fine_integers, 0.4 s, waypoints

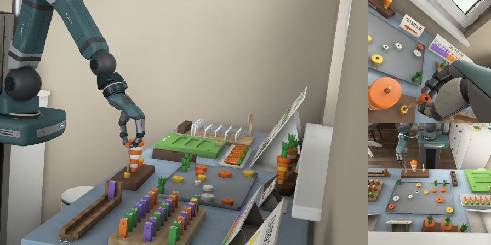R 492 -173 130, 0 0 -100, 92 -40 0, 15, tips 15 32 124, 24 62 125, 7 63 125. Base. Camera 1015 -1806 515, -22 96 -18, 97 24 10
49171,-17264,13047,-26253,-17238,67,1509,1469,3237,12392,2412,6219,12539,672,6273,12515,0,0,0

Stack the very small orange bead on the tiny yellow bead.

49147,-17257,9183,-26278,-17228,92,38,1593,4426,12074,2304,5671,12399,644,5689,12295,0,-1,-1
